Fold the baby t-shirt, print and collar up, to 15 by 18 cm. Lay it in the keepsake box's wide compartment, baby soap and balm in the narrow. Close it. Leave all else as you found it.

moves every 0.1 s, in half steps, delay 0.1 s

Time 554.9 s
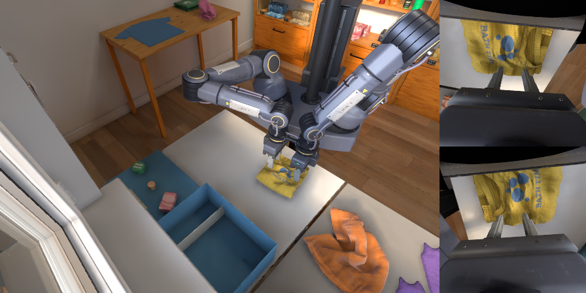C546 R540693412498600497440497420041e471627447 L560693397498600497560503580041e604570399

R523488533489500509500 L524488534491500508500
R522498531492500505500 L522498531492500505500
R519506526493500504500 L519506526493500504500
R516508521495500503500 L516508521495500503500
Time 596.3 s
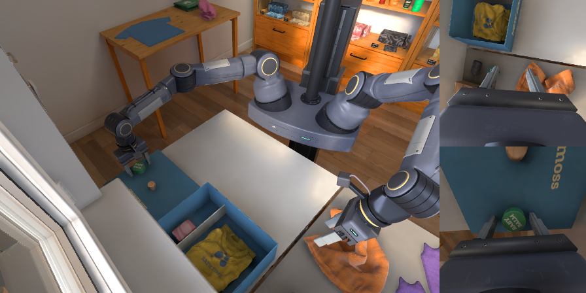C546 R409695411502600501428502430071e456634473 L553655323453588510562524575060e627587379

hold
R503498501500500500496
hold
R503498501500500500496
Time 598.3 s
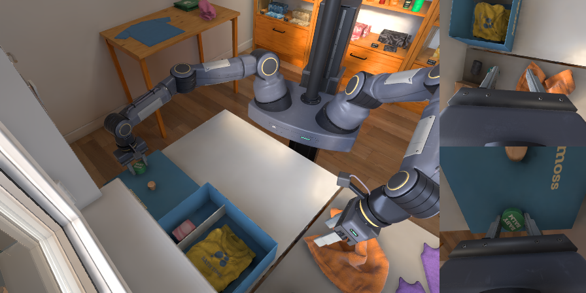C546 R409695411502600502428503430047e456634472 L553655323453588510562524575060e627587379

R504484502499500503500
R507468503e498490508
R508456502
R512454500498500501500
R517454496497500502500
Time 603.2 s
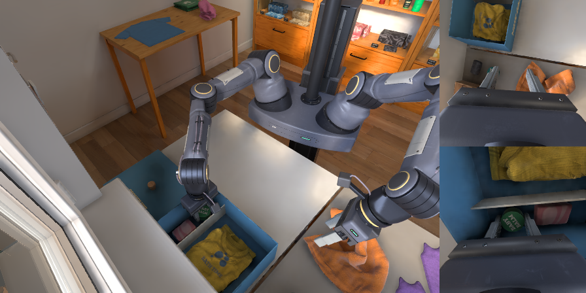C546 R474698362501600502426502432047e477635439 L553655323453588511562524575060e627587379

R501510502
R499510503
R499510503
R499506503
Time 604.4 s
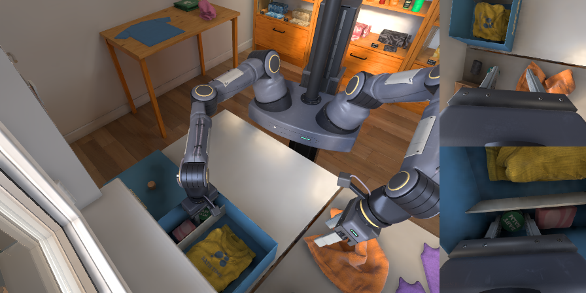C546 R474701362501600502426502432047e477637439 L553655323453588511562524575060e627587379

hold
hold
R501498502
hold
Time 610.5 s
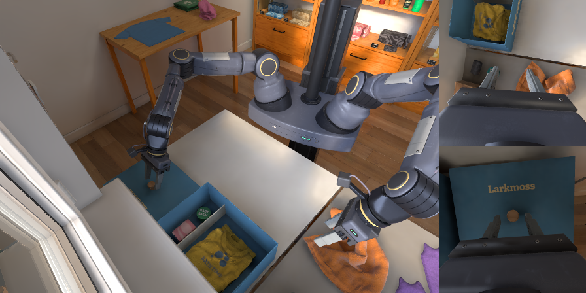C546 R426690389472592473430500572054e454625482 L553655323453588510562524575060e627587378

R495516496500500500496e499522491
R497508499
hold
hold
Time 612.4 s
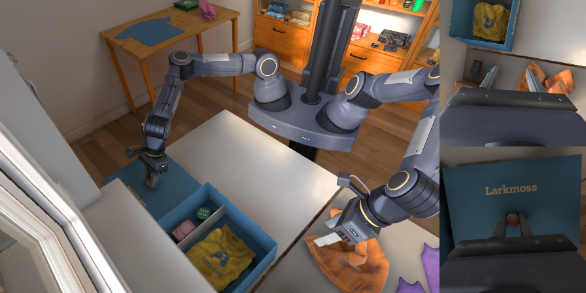C546 R425689388472592472430500572026e454625481 L553655323453588510562524575060e627587379

R502458503
R502456503502500499500e503486498
R502454503e504486495
R504454502e505484497
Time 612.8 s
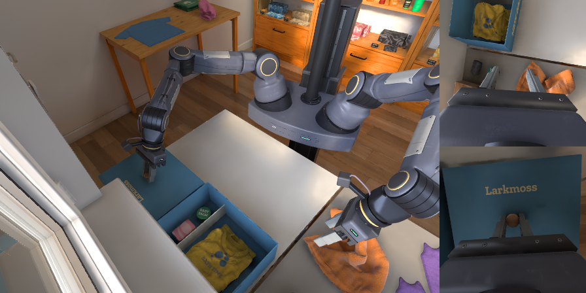C546 R425680389472592473430500572026e455621482 L553655323453588510562524575060e627587378

R504454502
R504456502
R503456501
R503460501
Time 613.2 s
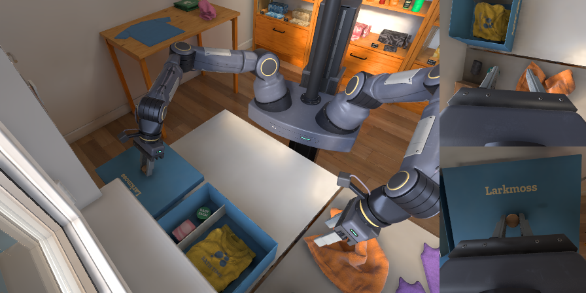C546 R425671389472592473430500572026e456617482 L553655323453588511562524575060e627588379

R503462501
R506466501
R506470501
R503478501
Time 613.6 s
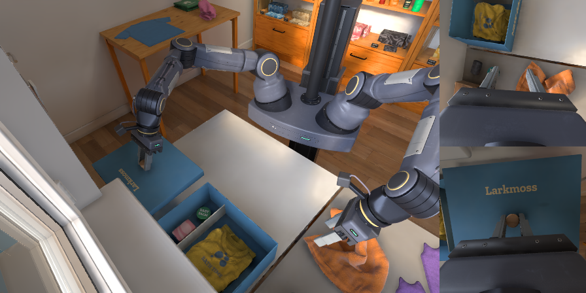C546 R426664389472592473430500572026e457613482 L553655323453588510562524575060e627588379

R503486501
hold
hold
hold
R510498494e499508491
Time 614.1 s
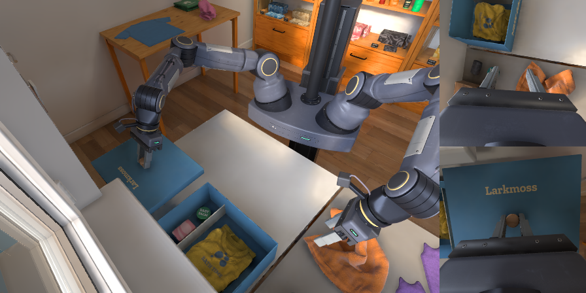C546 R426662389472592473430500572026e458612481 L553655323453588511562524575060e627588379

R518496484e502508484
R525496477e505504475
R529496474e507502474
R534496471e509500470
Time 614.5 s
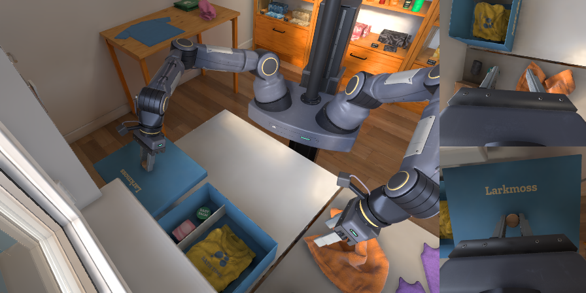C546 R430662385472592473430500572026e458612479 L553655323453588511562524575060e627587378

R538494466498500501500e511500465
R540496462e513502461
R543496460e515502457
R544496457e517504453
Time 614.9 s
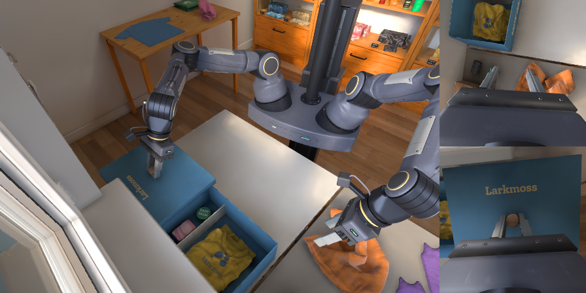C546 R438661377472592473430500572026e460612472 L553655323453588510562524575060e627587379

R546494456e520502449
R549496454e523502447
R548498453498502501500e525506446
R550498451e527508447
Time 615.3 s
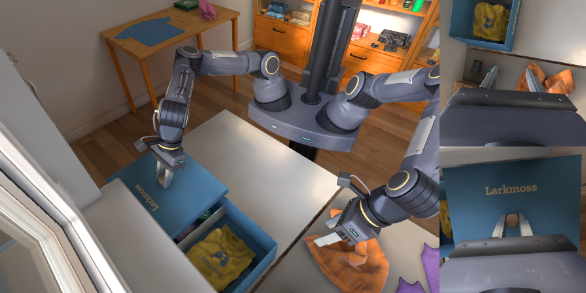C546 R447661367472592473431500572026e465612463 L553655323453588510562524575060e627587379

R551498450e531508444
R551498450e535508444
R549500450e538510445
R550500449
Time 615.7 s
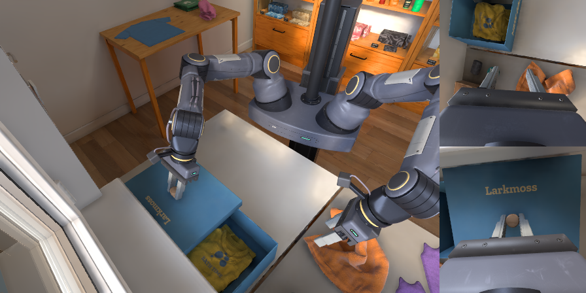C546 R457661357471592473431500573026e471614452 L553655323453588510562524575060e627587379

R549500450498500501500
R546500454
R545502455
R547502451
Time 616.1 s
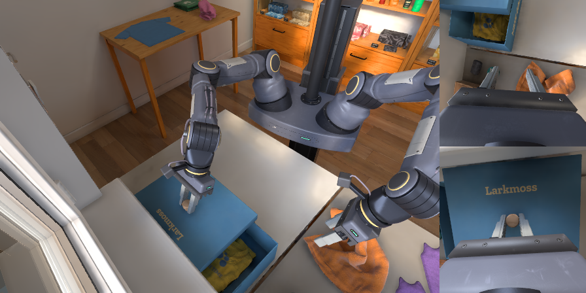C546 R467662346471592472431500573026e480615441 L553655322453588510562524575060e627587379

R547502451
R546504454
R541504457
R532506468
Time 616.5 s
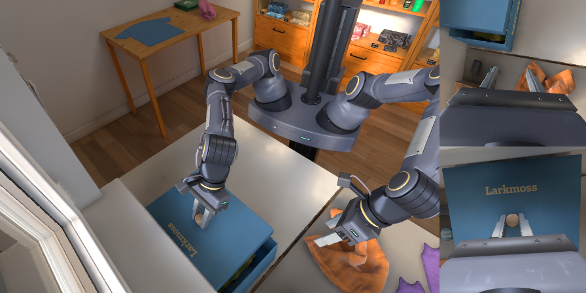C546 R477663335471592472431500573026e492617431 L553655322453588510562524575060e627587379

R524508478
R511512491
R503514498
R499510503
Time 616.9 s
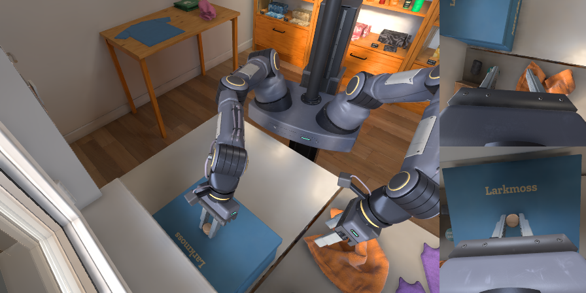C546 R481665330471592472431500573026e502620425 L554655322453588511562524575060e627587379

hold
hold
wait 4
R499496506
hold
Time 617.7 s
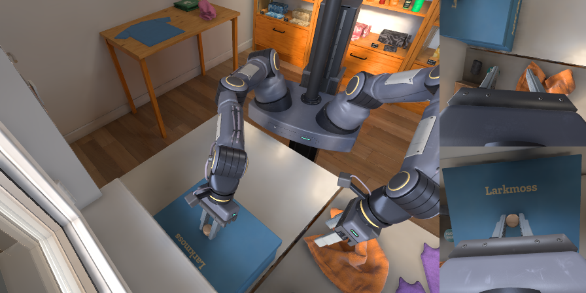C546 R481667330471592472431500573026e501621425 L554655322453588511562524575060e627587379

hold
hold
R500498504
R500500507
R500502507
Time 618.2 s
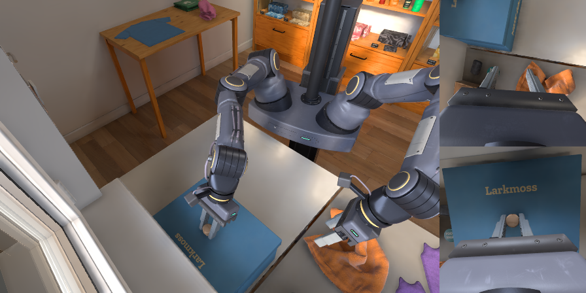C546 R481666330471592472431500573026e501621425 L553655322453588511562524575060e627587379

R500504507
R502506506
R500508504
R500510504e500516496
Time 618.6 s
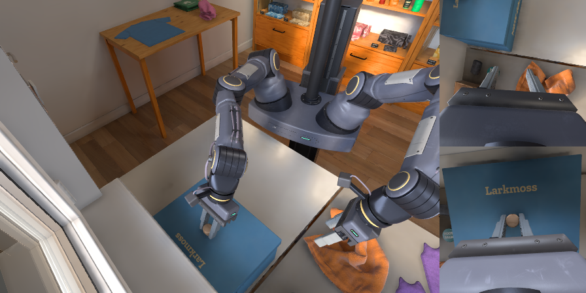C546 R481668331471592472431500573026e499621426 L553655322453588511562524575060e627587379

R500510504e498518494
R500510504e500512496
R500510504
R500512504500500500500
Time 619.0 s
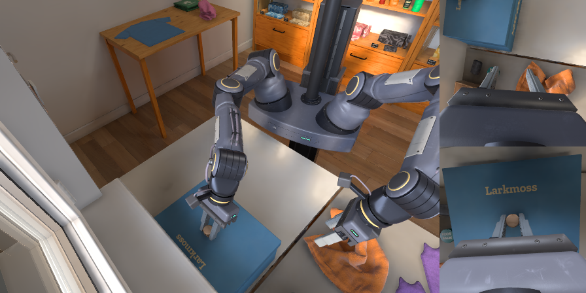C546 R481670331471592472431500573026e498623426 L553655322453588511562524575060e627588379

R501510502
R501508502
R500508504
R500508504
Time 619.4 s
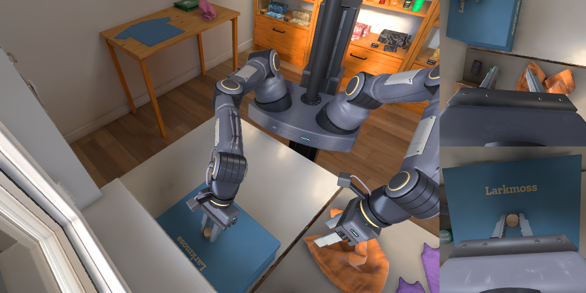C546 R481673331471592473431500573026e498624426 L553655322453588511562524575060e627588379

R499498503
R499496503
hold
hold
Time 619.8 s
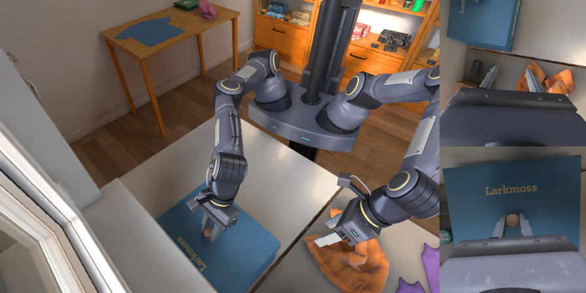C546 R481673331471592472431500573026e498624426 L553655322453588511562524575060e627588379

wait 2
R500498504500500500540
R500498504500500500540
R500498504500500500540
R499498503500500500540
R499498503500500500540
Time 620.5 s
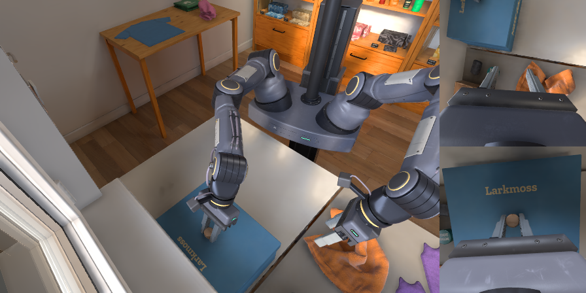C546 R481673331471592473431500573030e498624426 L553655322453588511562524575060e627588379

R500498504500500500539
hold
hold
hold
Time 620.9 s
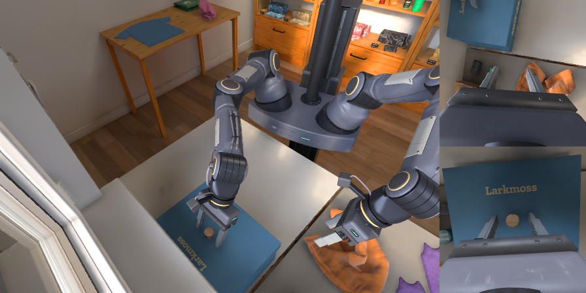C546 R481673331471592473431500573066e498624426 L553655322453588511562524575060e627588379

hold
hold
R502486506
R506468510
R513452516
